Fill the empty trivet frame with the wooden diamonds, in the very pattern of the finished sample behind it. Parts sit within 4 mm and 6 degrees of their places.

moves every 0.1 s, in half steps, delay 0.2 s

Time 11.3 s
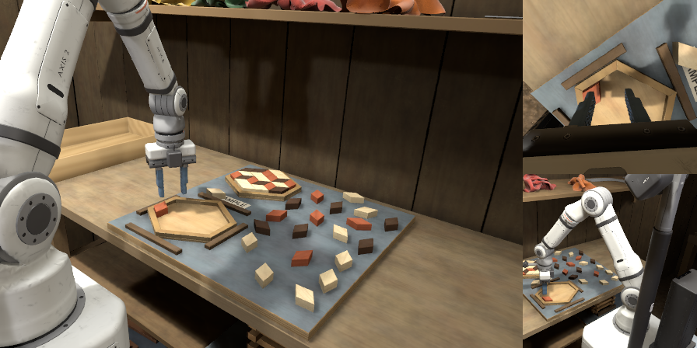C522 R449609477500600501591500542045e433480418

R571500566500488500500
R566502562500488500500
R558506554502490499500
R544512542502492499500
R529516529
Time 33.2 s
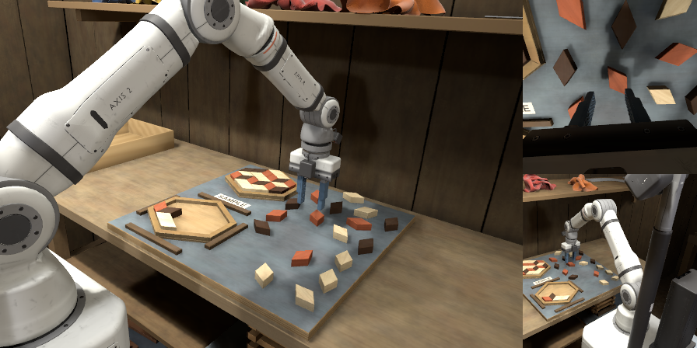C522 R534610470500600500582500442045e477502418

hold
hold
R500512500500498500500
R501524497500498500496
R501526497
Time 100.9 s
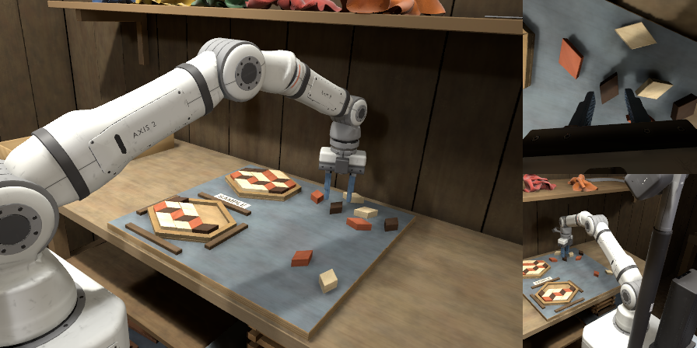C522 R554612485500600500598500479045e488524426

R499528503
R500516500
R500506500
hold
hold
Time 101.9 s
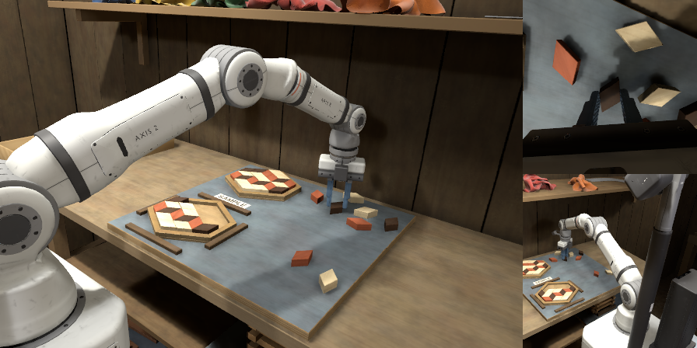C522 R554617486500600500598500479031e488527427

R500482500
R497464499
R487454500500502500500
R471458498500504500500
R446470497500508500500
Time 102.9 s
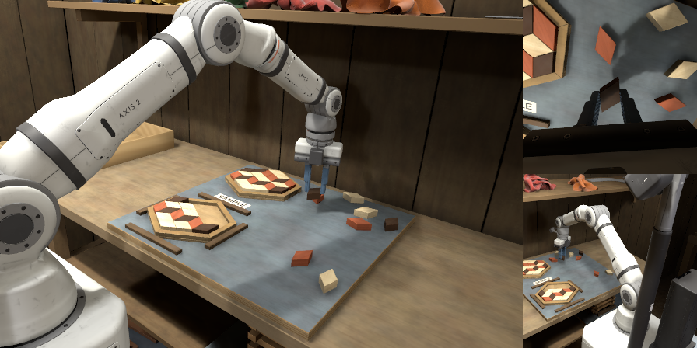C522 R536607485501600500596500470030e478510425

R392500495499514503500
R390498496500516500500
R389498494500516500500
R389498494500514500500
R389500494501514502500
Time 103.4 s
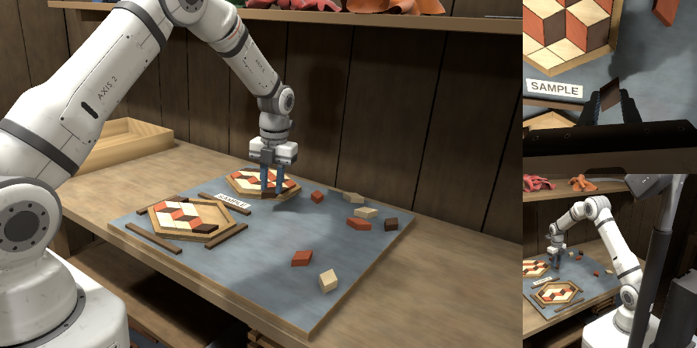C522 R508607484501600500591500458030e464495423

R389500494499514503500
R389500494499516503500
R392500495500516500500
R399502496500514500500
R410504496501512502500
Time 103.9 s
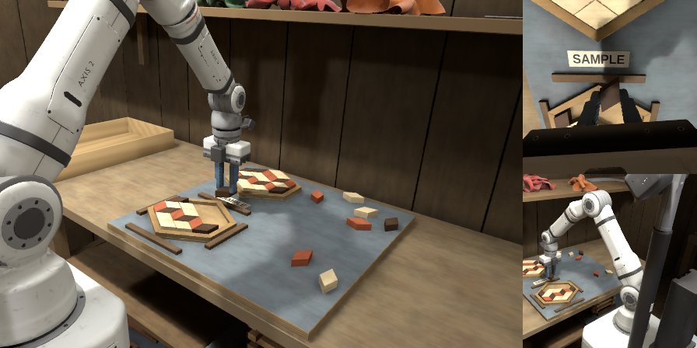C522 R479607482500600500584500446030e449486421

R432508496501508502500
R454512495499506503500
R475508498
R492504502500502500500
hold
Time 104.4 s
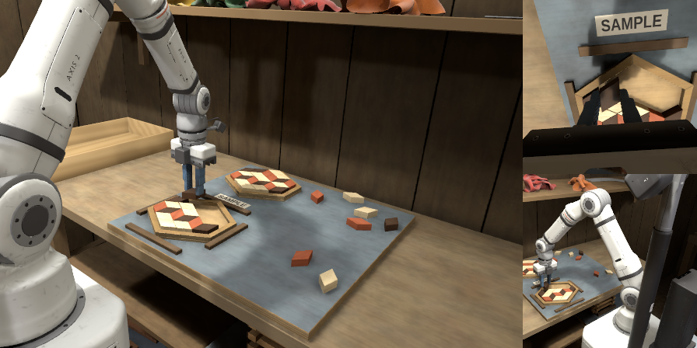C522 R462609481500600500580500440030e439483420

hold
R502504499
R502510499
R502514499
R500514500
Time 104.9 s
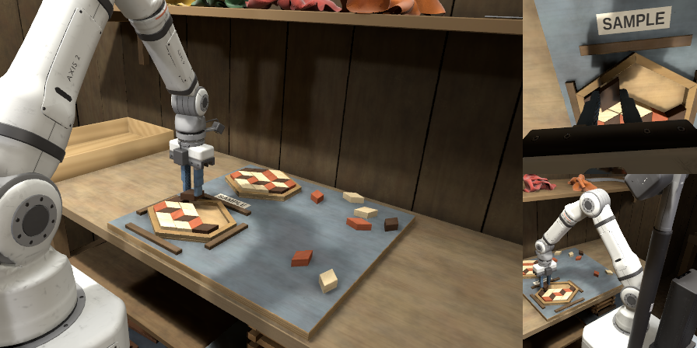C522 R461610481500600500579500439030e439483421

R497508497
R491504495
hold
R495502498
R500508500
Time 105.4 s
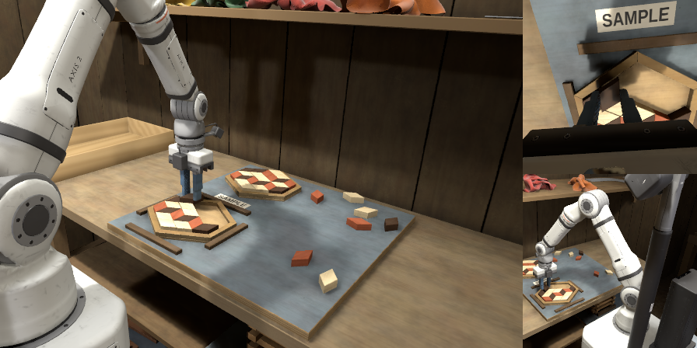C522 R460612481500600500579500439030e439484422

R500514500500500500510
R500510500500500500507
hold
hold
R500498500500500500508
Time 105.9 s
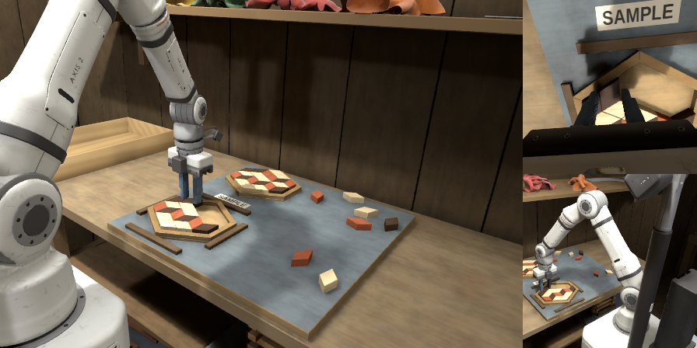C522 R460614481500600500579500439035e440485423

R500490500
R503480501
R514474502
R529476506
R555484514
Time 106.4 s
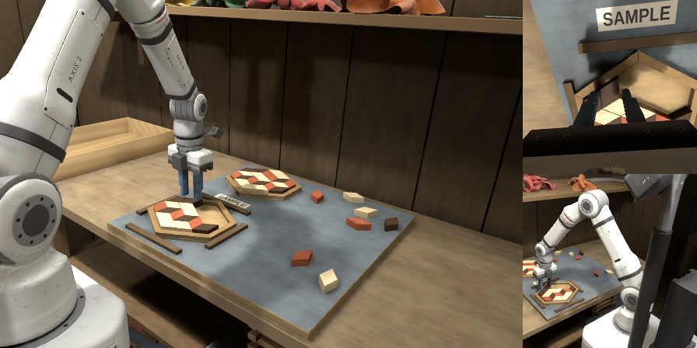C522 R460612481500600500579500439037e439484422

R580492520500498500500
R600496524
R609498526
R612500527
R612500527
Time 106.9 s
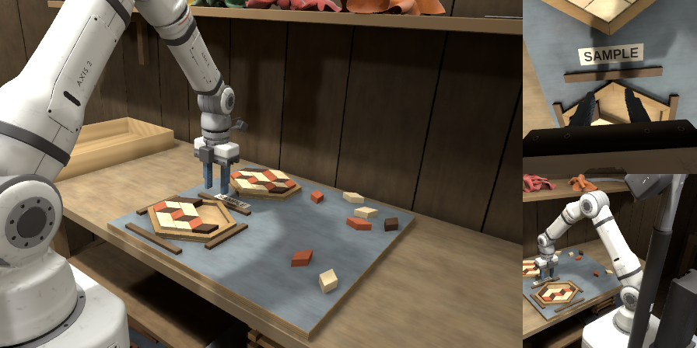C522 R478609485500600500580500440045e446486423

R612500527
R612500527
R612500527
R612500527499498498500
R612498527
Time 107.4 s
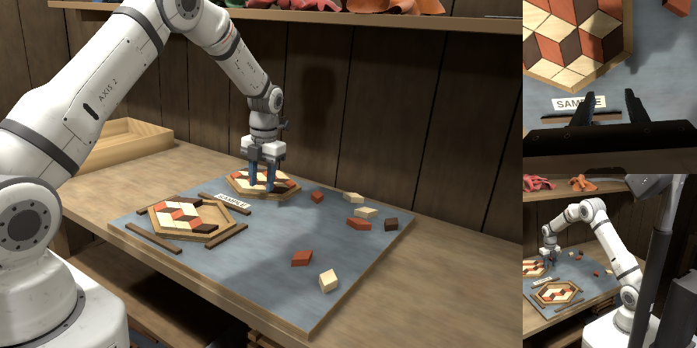C522 R507609492499600500580500440045e461498428

R610500528
R602504525502500499500
R592510523
R570514518
R548518513
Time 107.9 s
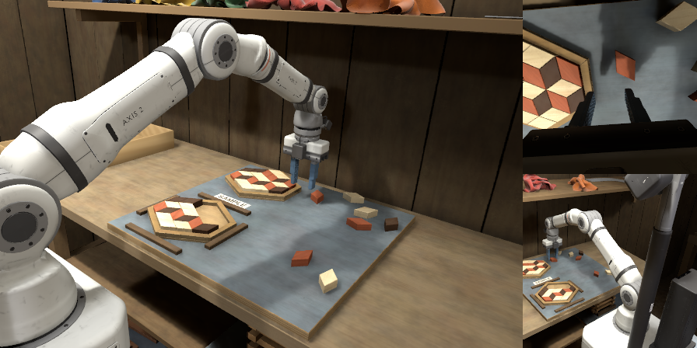C522 R534609499500600500580500441045e476517433

R523512507
hold
R500498500
hold
R500502500
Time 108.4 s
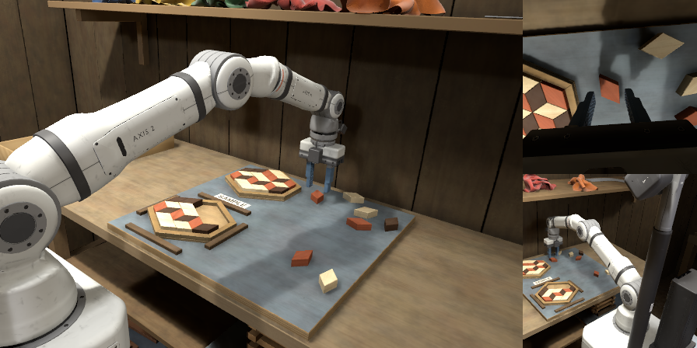C522 R543612501500600500580500441045e482530435

R500512500
R501524502500500500496
R501526502
R500518500
hold
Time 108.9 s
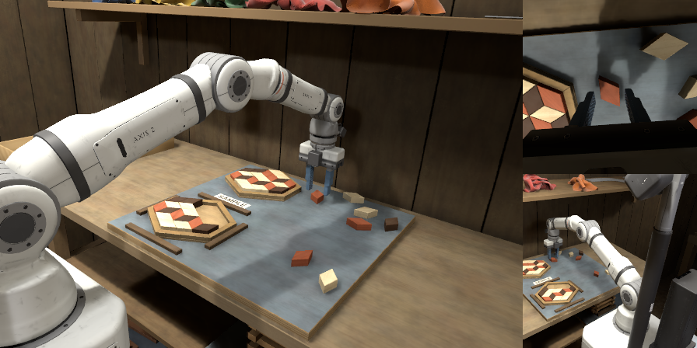C522 R543614502500600500580500441045e483531435

hold
hold
R500500500500500500460
hold
hold
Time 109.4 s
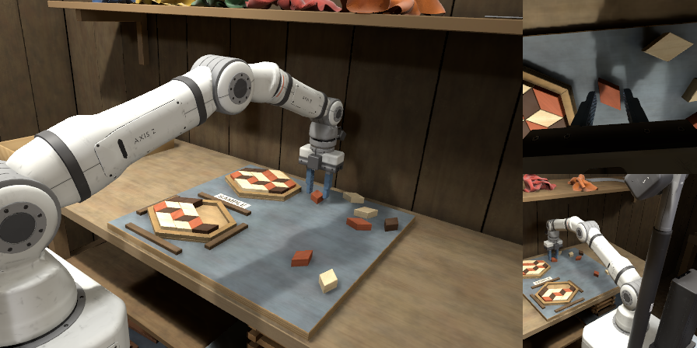C522 R543617502500600500580500441036e483532435

hold
R500490500
R500472500
R494458496
R481456493
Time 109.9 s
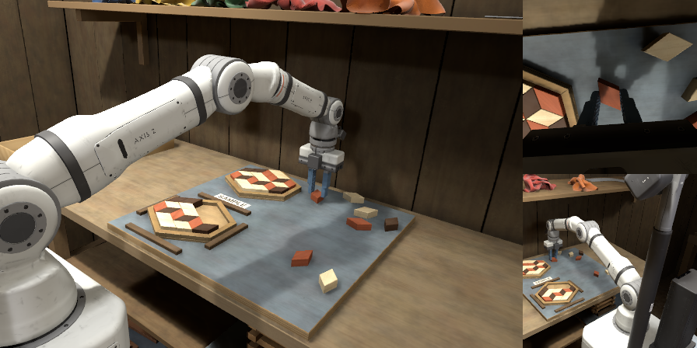C522 R543616502500600500580500441030e483532435

R461464487
R438476480
R418488470
R403494468
R398498466
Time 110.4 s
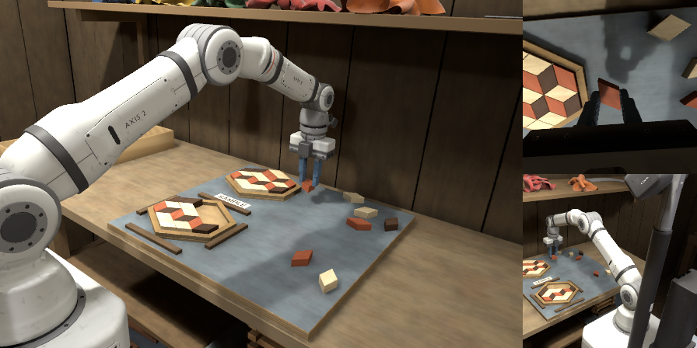C522 R534607499500600500580500441030e478519433

R395500465
R395500463498502501500
R395500465
R397500464
R398500466
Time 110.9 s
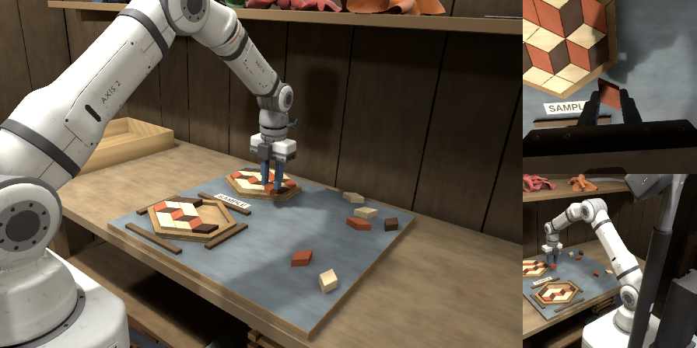C522 R508607490501600500580500440030e464499427

R397498464
R395498465
R401500467
R409504470501502502500
R426508475
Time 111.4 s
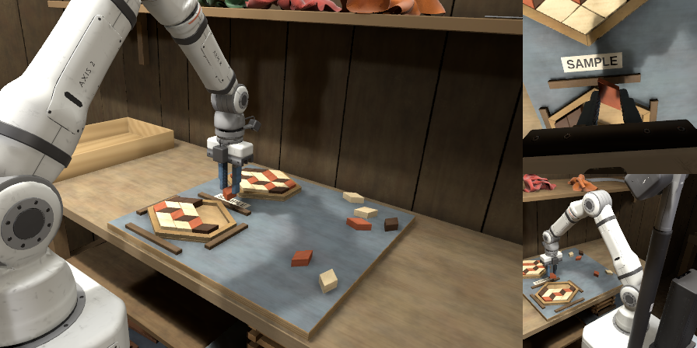C522 R481607481501600500580499440030e450486421

R445510481
R466510489
hold
hold
hold
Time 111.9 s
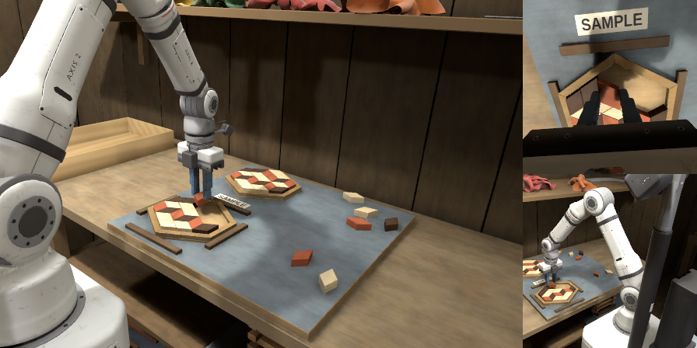C522 R467609476500600500579500439030e442482418

R500504500
R500510500
R497514499
R495516498
R495514498
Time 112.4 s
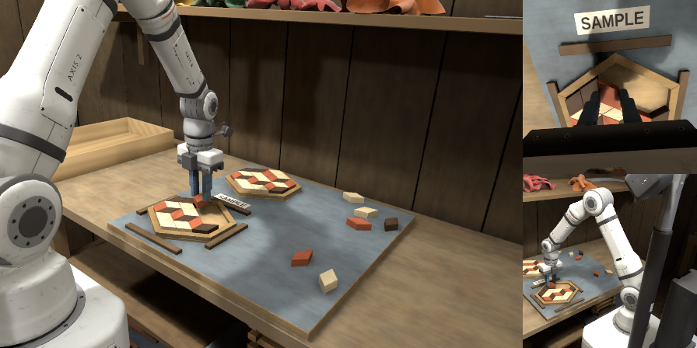C522 R467610476500600500579500439030e442482418

R496512502
R498510501
R498508501500500500510
R499504498500500500507
hold
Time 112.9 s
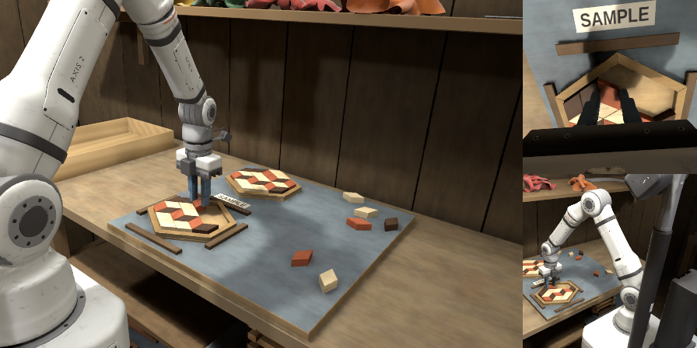C522 R466614476500600500579500439030e442483420

R500500500
R500498500500500500508
R500488500
R502478499
R509476491500498500500
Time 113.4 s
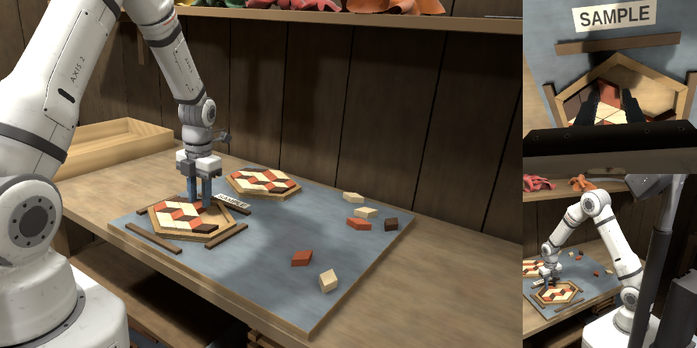C522 R466614476500600500579500439037e443484421

R520478482500496500500
R539484466500494500500
R557490452500492500500
R572496440500490500500
R578498435499490498500
